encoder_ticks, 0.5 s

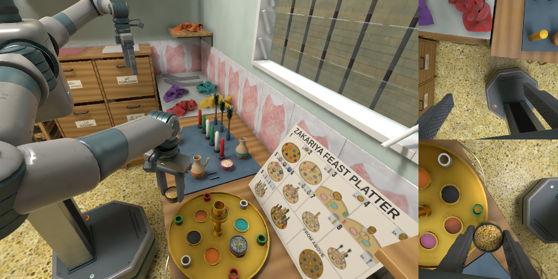R joints 96 97 -115 132 -104 76 3, 331 -494 108, 0 1 -100, -57 82 1, 51. L joints 113 47 -96 135 -71 87 -93, 414 195 325, 0 0 -100, 0 -100 0, 128. Torso joints 807. Base. Camera 204 -938 633, 42 70 -57, 86 -51 0
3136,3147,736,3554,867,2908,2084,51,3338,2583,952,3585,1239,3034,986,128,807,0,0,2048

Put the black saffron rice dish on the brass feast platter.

3124,3170,696,3348,897,2823,1897,41,3338,2583,953,3584,1240,3034,985,128,806,0,0,2048
